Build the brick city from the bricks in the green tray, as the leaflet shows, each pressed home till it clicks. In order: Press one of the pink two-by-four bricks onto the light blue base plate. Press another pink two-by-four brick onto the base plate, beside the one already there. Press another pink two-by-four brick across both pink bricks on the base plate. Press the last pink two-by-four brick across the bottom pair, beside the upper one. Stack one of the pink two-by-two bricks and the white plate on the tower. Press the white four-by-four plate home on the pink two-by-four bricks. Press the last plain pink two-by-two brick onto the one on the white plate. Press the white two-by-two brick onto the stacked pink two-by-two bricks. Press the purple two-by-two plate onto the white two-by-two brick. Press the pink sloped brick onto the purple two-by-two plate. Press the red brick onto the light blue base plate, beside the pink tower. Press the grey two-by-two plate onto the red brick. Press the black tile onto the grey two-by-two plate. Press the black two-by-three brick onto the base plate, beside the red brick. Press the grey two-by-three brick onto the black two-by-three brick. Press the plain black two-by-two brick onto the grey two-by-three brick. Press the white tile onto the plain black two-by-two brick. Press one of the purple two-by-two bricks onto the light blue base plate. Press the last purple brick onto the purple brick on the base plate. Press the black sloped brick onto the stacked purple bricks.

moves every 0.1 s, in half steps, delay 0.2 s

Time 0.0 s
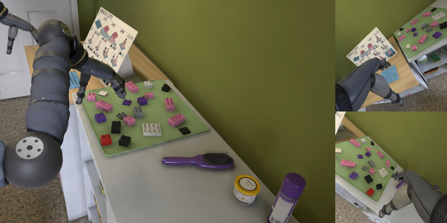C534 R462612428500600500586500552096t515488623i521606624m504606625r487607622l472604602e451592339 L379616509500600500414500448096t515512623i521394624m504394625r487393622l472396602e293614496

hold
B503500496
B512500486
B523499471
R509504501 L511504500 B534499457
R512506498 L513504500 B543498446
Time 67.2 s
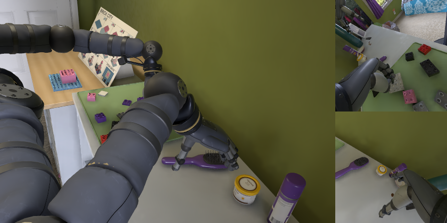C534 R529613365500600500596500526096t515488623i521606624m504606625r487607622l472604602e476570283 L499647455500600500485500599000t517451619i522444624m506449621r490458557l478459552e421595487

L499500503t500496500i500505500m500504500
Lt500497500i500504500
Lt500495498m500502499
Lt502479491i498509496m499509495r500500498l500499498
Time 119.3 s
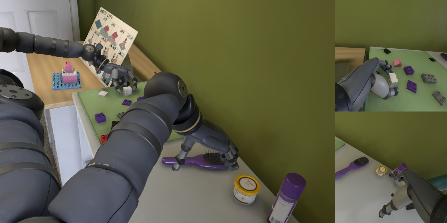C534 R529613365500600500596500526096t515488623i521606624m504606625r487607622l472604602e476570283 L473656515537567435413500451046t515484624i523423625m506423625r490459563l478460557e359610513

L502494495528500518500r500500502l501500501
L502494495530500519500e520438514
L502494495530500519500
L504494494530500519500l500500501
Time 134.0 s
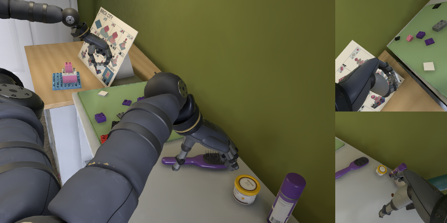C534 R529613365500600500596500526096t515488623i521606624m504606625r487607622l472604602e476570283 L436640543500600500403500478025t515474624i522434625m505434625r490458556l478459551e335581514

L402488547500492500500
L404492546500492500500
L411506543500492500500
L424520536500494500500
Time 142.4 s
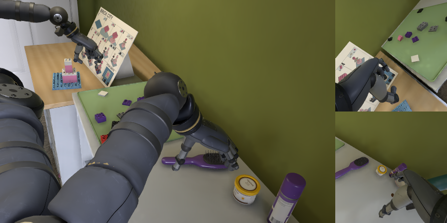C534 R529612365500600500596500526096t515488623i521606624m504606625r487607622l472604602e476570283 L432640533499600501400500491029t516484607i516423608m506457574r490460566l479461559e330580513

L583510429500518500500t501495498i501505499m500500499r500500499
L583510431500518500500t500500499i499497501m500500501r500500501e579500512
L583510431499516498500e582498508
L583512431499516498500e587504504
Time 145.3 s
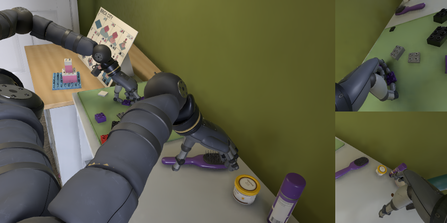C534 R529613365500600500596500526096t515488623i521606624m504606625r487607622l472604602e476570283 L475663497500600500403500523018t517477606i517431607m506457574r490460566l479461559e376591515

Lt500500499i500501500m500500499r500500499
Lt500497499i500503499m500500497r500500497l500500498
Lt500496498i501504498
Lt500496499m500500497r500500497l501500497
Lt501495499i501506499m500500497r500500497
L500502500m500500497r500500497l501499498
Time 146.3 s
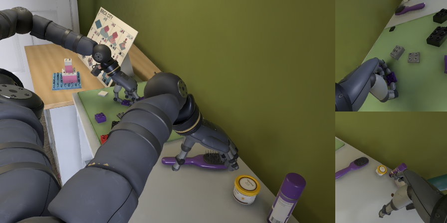C534 R529613365500600500596500526096t515488623i521606624m504606625r487607622l472604602e476570283 L474663497500600500403500523016t517475607i517433608m506456568r490460561l479460555e376591515

L500488500m500500497r500499497l500499498
L500494500
Lm500499498l500499498
hold
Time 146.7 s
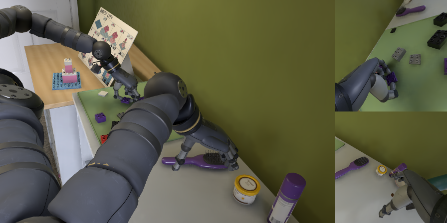C534 R529613365500600500596500526096t515488623i521606624m504606625r487607622l472604602e476570283 L474660497500600500403500522016t517475607i517433608m506456565r490459557l479460552e376590516

L500496500m500499498r499499499l500499499
L496480501e492482503
L490462508500498500500
L469452526500494500500r500498499
L447452543498490501500
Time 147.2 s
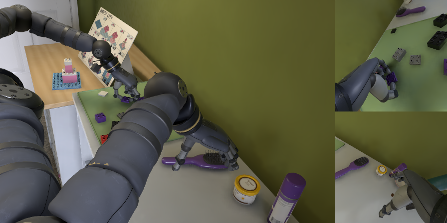C534 R529613365500600500596500526096t515488623i521606624m504606625r487607622l472604602e476570283 L474657497500600500403500522016t517475607i517433608m506455563r490458556l478458551e374587516

L431460557498486501500
L425470564498486501500e419482504
L424480566496486501500e421490499
L424484566496484501500e420492495
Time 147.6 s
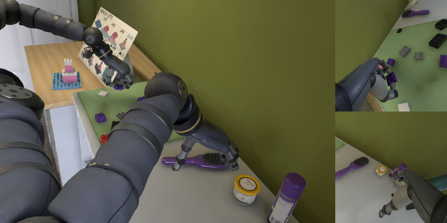C534 R529613365500600500596500526096t515488623i521606624m504606625r487607622l472604602e476570283 L464648506500600499401500515016t517475607i517433608m506455562r490457556l478458551e363584518

L422486567496484501500e420494491
L420484568498484501500e425496487
L420486568498484501500e431498485
L422486565498486501500e437498485
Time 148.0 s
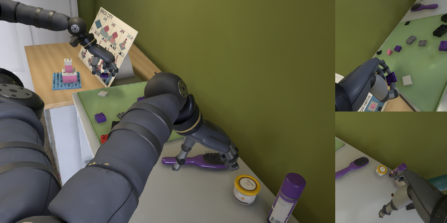C534 R529613365500600500596500526096t515488623i521606624m504606625r487607622l472604602e476570283 L448644520500600497400500504016t517475607i517433608m506455562r490457556l478458551e346582517

L422486565496486501500e442500481
L422486567496484501500e446500481
L420486568498484501500e450498480
L422486567497484499500
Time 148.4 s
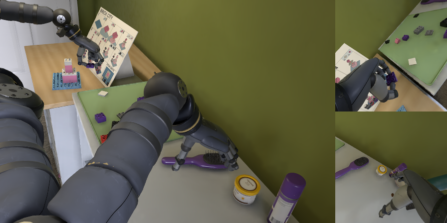C534 R529613365500600500596500526096t515488623i521606624m504606625r487607622l472604602e476570283 L431641534500600495400500493016t517475607i517433608m506455562r490457556l478458551e331582513

L422490567497484499500
L422498565498486501500
L430510560498486501500
L441522549498488501500
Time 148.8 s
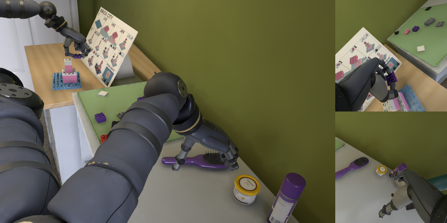C534 R529613365500600500596500526096t515488623i521606624m504606625r487607622l472604602e476570283 L414638549502600493402501480016t517475607i517433608m506455562r490457556l478458551e321582509

L462534531498492501500
L482536515
L496524506
hold
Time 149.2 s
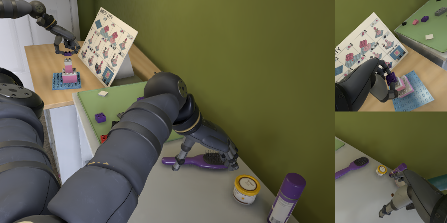C534 R529613365500600500596500526096t515488623i521606624m504606625r487607622l472604602e476570283 L401643559502600492404500472016t517475607i517433608m506455562r490457556l478458551e318583507

hold
hold
L500506500
L501512502499502498500
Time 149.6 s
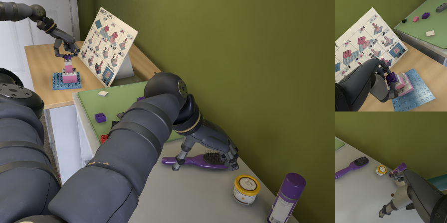C534 R529613365500600500596500526096t515488623i521606624m504606625r487607622l472604602e476570283 L401646560502600492404500472016t517475607i517433608m506455562r490457556l478458551e318584507

L503512501
L503506501
L500504500500498500500
L497502499500496500500
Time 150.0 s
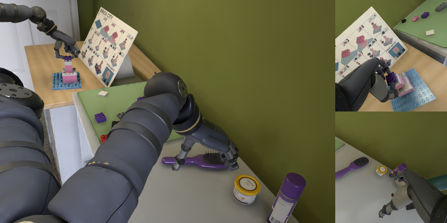C534 R529613365500600500596500526096t515488623i521606624m504606625r487607622l472604602e476570283 L401648560503600491404500473016t517475607i517433608m506455562r490457556l478458551e319584508

L497500497500498500500
L499500496500504500500
L501502497500506500500
L504502499500506500500
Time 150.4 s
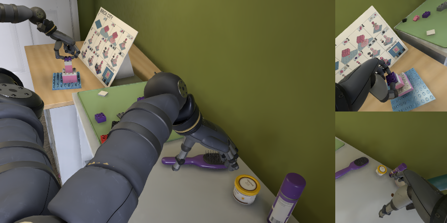C534 R529613365500600500596500526096t515488623i521606624m504606625r487607622l472604602e476570283 L401648560503600492404501473016t517475607i517433608m506455562r490457556l478458551e319584507

L503500503500502500500
L501500504500496500500
L500500504500492500500
L496500501500492500500
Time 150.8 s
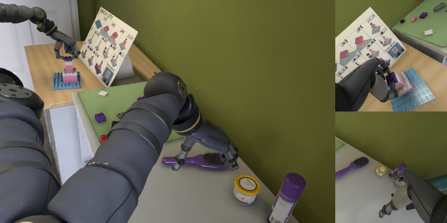C534 R529613365500600500596500526096t515488623i521606624m504606625r487607622l472604602e476570283 L401648560503600491403500474016t517475607i517433608m506455562r490457556l478458551e319584508

L496500500500498500500
L497500497500506500500
L501502497500508500500
Lt500497499i500505498
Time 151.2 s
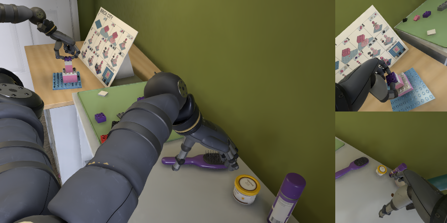C534 R529613365500600500596500526096t515488623i521606624m504606625r487607622l472604602e476570283 L400648560503600492404501472016t517475607i517433608m506455562r490457556l478458551e318584507

L502502499500502500500t500499500i500502500
Lt500501500i500499500
Lt500502500i500498500
Lt500504501i500496500
Lt499505501i500495500
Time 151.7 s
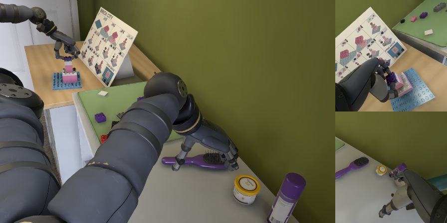C534 R529613365500600500596500526096t515488623i521606624m504606625r487607622l472604602e476570283 L401648560503600491403501475017t517475607i517432608m506455562r490457556l478458551e319584508

Lt499504500m500501505r500502504l501502502
Lt499501499m500501506l501502506
L500496500503500501500m500499507r500502507l500501504
L499484498510498505500t500499499i499500499m500500506r500500504l500501503
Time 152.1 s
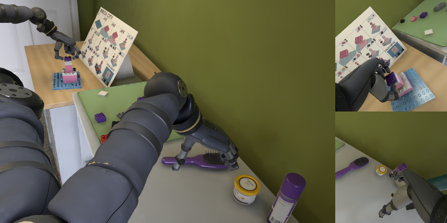C534 R529613365500600500596500526096t515488623i521606624m504606625r487607622l472604602e476570283 L401648560503600491403501475024t516481607i517427608m506456565r490458557l479459552e319584508

L497474499517494505500m500500505r500500502l500500502
L497480499512494504500m500501504r500500502
Ll500500502
Lr500500502
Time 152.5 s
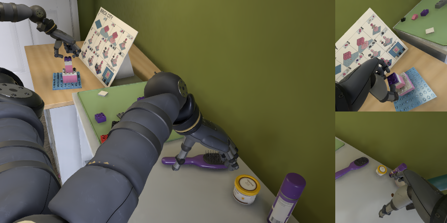C534 R529613365500600500596500526096t515488623i521606624m504606625r487607622l472604602e476570283 L400646560501600498404500473023t516480606i516427607m506456572r490459562l478461556e317583507

Lt501496500i501504500r500501503l501500502
Lt501488500i501511500
Li501511500
Lt500493500i500501500
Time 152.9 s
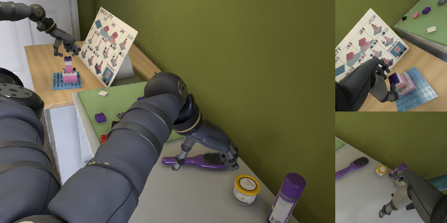C534 R529613365500600500596500526096t515488623i521606624m504606625r487607622l472604602e476570283 L400645560500600500404500472020t517478606i517429607m506456574r490460565l479461559e316583506

Lt500502499i500500499m500500499r500500499l500500499
Lt500506500i500503500m500500501r500499500l500501500
Lt500501500i500504500
Lt500498501i500504501m500500501l500500501
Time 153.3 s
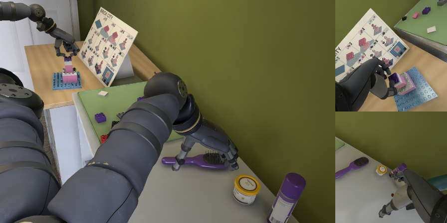C534 R529613365500600500596500526096t515488623i521606624m504606625r487607622l472604602e476570283 L400645560500600500404500472009t517469606i517434607m506456574r490460566l479461559e316583506

Lt500496500
Lt500497500i500500501
Lt501498499i501503499m500500499r500500499l500500499
Lt500498500i500501500m499500500r500501500l501500500
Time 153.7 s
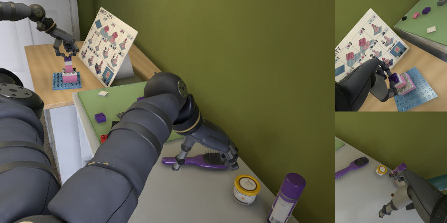C534 R529613365500600500596500526096t515488623i521606624m504606625r487607622l472604602e476570283 L400645560500600500404500472008t517470607i518439608m506457574r490459566l479461560e316583506

L500502500t500500499i500502499m500500499r500501499
L500510500t500499500i500499500m500500501r500501500l500500501
L500520500i500499500
L498524501
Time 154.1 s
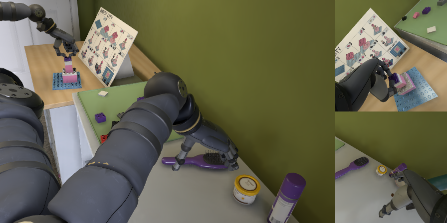C534 R529613365500600500596500526096t515488623i521606624m504606625r487607622l472604602e476570283 L400645560500600500404500472005t517468606i518440608m506457574r490460566l479461560e316583506

L498528501
L498526501
L496522501i499498503
L496506501499502503500i499498502m500500499l500500499
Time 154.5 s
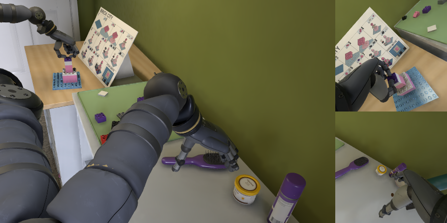C534 R529613364500600501596500526096t515488623i521606624m504606625r487607622l472604602e476569283 L401647560501600501404501471003t518466605i519441605m506457575r490460566l479461560e317584507

L496492501t501498500i500501501m500500498r500499498l500500498
L496490506t500495499i500503500m500500497r500500497l501500497
Re501500502 L496494508t500501501i500499501m500500501r500500501l501500500e503492501
L498506505r500500502
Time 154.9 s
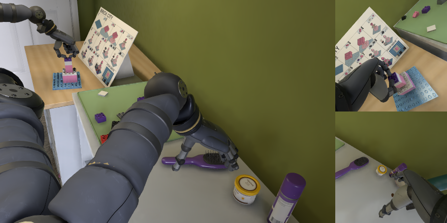C534 R529613365500600500596500526096t515488623i521606624m504606625r487607622l472604602e476570283 L400646561500600500404500472002t518466605i518440607m506457573r490460565l478461559e317584506

L501516502m500500502l500500502
L500522500
L498524501
hold
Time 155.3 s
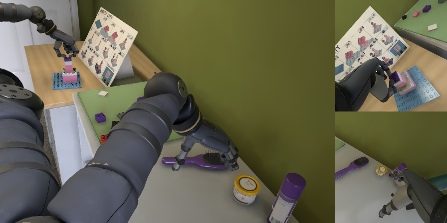C534 R529612365500600501596500526096t515488623i521606624m504606625r487607622l472604602e476570283 L400647562501600501404501472003t517466605i519440607m506457574r490460566l479461560e317583507

Li499499502
L498512501
L498502501t500502503i499498503
L498494501
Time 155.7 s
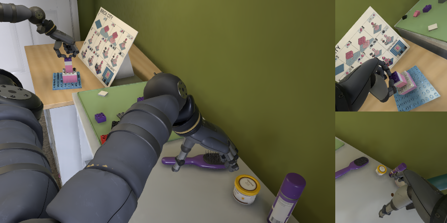C534 R529613365500600501596500526096t515488623i521606624m504606625r487607622l472604602e476570283 L400647562501600501404501472003t517466605i518440606m506457574r490460566l479461560e317583507

L499490498t500502503
L502494493t500501501
L503498490t500500499i500500499
L502504493t500499499i500501499
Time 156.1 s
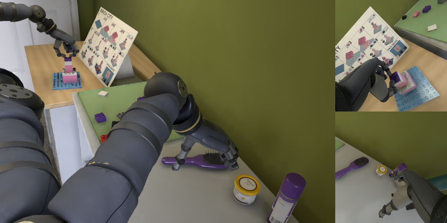C534 R529613365500600500596500526096t515488623i521606624m504606625r487607622l472604602e476570283 L400646561500600500404500472006t517468608i518438609m506457574r490460566l479461560e317583507

L499508498t500499499
L500508500
hold
hold
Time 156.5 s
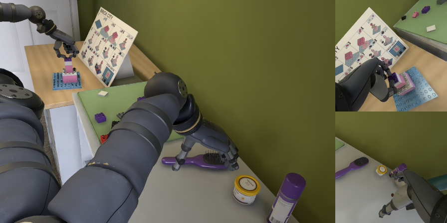C534 R529613365500600500596500526096t515488623i521606624m504606625r487607622l472604602e476570283 L400647560500600500404500472005t517467607i518439608m506457574r490460566l479461560e317583506

L500498500500498500500
L501494502
L501494497
L502500493
L502510493
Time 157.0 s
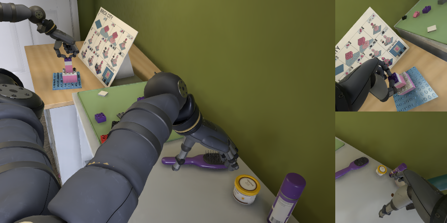C534 R529613365500600500596500526096t515488623i521606624m504606625r487607622l472604602e476570283 L400646560500600500404500471004t517467607i518439608m506457574r490460566l479461560e317583506

L501518497
L500522500
L499528498
Lt500499500
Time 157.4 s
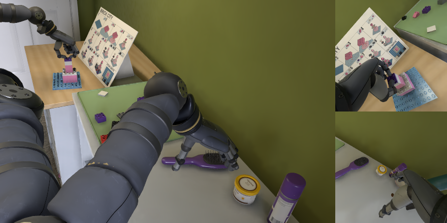C534 R529612365500600500596500526096t515488623i521606624m504606625r487607622l472604602e476570283 L401647560501600501404501471004t517467606i518440607m506457574r490460566l479461560e316583506

L498524501t501499501
L498514501
L498502501t501500502i499498503
L498494501499500503500i499498503
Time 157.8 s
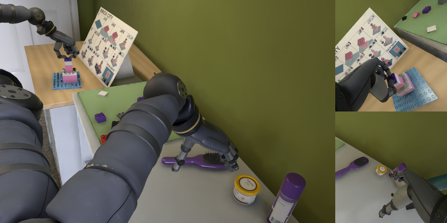C534 R529613365500600501596500526096t515488623i521606624m504606625r487607622l472604602e476570283 L401647559501600501404502471003t517467605i518440606m506457574r490460566l479461560e317583506

L499490503t501501502i499498503
L498494505t500501500
L496500508i500500499
L498508507
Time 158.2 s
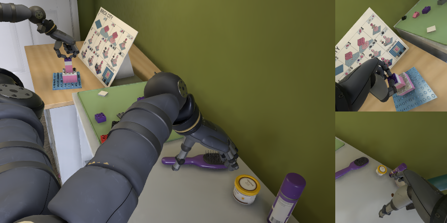C534 R529613365500600500596500526096t515488623i521606624m504606625r487607622l472604602e476570283 L401646560500600500404500471005t518467607i518438609m506457574r490460566l479461560e316583506

L501514504i500501499
L500520500
L497526499t500500501
L497526499t500500501
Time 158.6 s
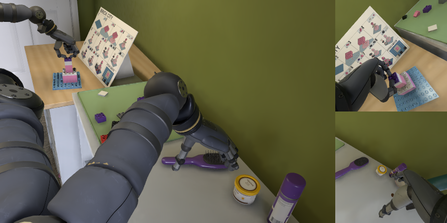C534 R529612365500600500596500526096t515488623i521606624m504606625r487607622l472604602e476570283 L401647561500600500404500471004t518467606i518439608m506457574r490460566l479461560e317583507

Lt500500502
L498518501t500501503
L496510500
L498504501i499499502
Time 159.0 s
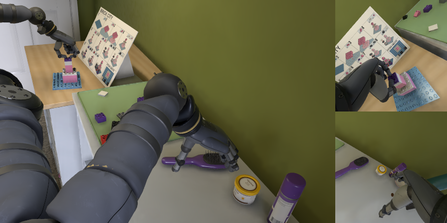C534 R529613365500600501596500526096t515488623i521606624m504606625r487607622l472604602e476570283 L401647561501600501404501471003t517466604i518440606m506457574r490460566l479461560e317584507

L498500501t500502503
Lt500503503
Li500499501
Li500499501
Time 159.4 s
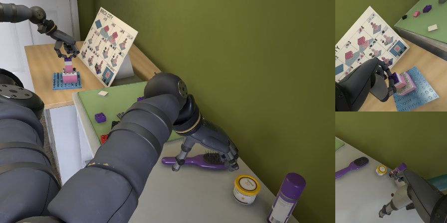C534 R529613365500600500596500526096t515488623i521606624m504606625r487607622l472604602e476570283 L401647561500600500404500471003t517466606i518440608m506457574r490460566l479461560e317584507

hold
L498502501t501503502
L498498501
L497494503498500501500t501503501i500499500
L496496508i500500499
L497500510t500500499i500501499
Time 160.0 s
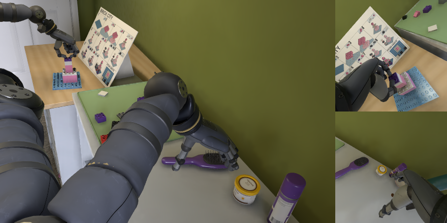C534 R529613365500600500596500526096t515488623i521606624m504606625r487607622l472604602e476570283 L400646561500600500404500471005t518468608i518438609m506457574r490460566l479461560e317583507

L500510504t499499498
L501520502t499498499
L500524500
L497530499t500499500
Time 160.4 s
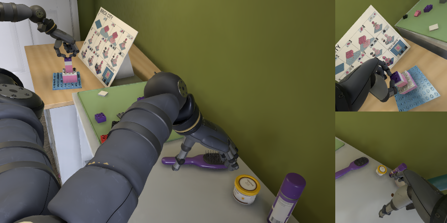C534 R529612365500600500596500526096t515488623i521606624m504606625r487607622l472604602e476570283 L400647562500600500404500471005t518468606i518439607m506457574r490460566l479461560e318584507

Lt500499501
hold
L498516501
L497502499i499498503
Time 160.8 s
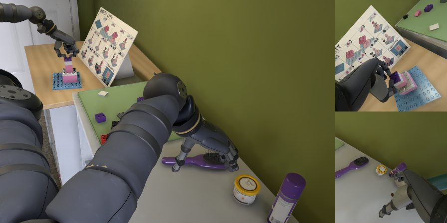C534 R529613364500600501596500526096t515488623i521606624m504606625r487607622l472604602e476569283 L400647562501600500404501471003t517466604i518440606m506457574r490460566l479461560e318584507

L497494499t501501502i499498503
L499490498t501501502i499498503
L500492494
L503500490t500501500i500500499
